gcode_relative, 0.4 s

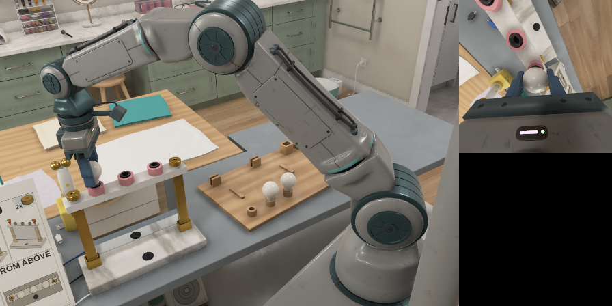R 600 257 270, 0 0 -100, -75 66 0, 43. Camera -158 560 759, 62 -59 -51, -71 -70 -5

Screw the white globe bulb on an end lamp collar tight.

G91 G1 X-0.1 Y-0.8 Z-1.9 A0.2 B0.1 C43.5 S58.2
